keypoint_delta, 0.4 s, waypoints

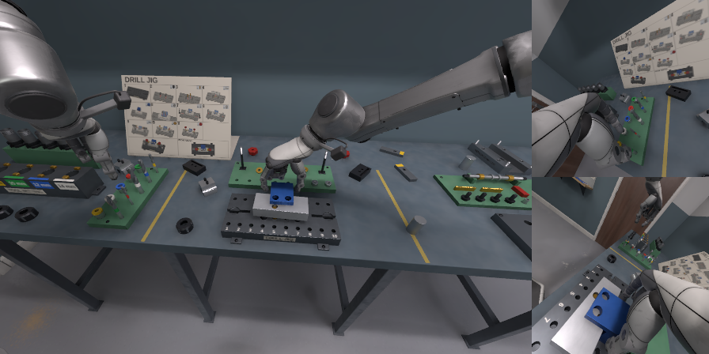R 42 376 398, 0 100 -1, -100 1 9, 46, tips 12 8 134, 16 93 135, 7 48 76, -11 44 68. L -341 273 352, 0 100 0, 64 0 -77, 15, tips 15 -28 134, 16 -73 135, 7 -47 80, -11 -43 71. Base. Head 5 40. Camera 465, 0 65 76, 100 0 0

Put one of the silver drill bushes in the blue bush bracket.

R500494499496500503504500501t500500500i500501500m500499504r500499503 L500500500t500500500i500501500m500501500r500500500 B500500500
